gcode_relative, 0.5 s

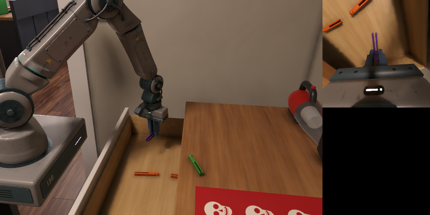R 409 322 802, 3 6 -100, -93 37 0, 13. Camera 556 -612 1404, -11 88 -46, 99 13 0

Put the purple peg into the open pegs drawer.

G91 G1 X-1.4 Y-11.1 Z-79.3 A0.0 B0.0 C0.0 S0.2
